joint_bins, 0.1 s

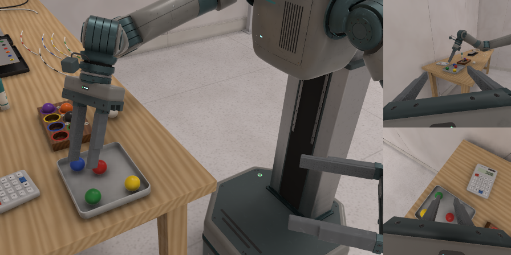R joints 71 7 -60 85 52 -91 -140, 726 79 92, 38 25 -89, 44 -90 -7, 43. L joints -10 41 44 112 120 -75 133, 471 442 171, 62 -78 -7, -78 -62 8, 128. Torso joints 608. Camera 868 734 608, -44 -70 -57, -85 53 1

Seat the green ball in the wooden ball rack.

127 125 127 122 127 132 125 86 128 128 128 128 128 128 128 255 128
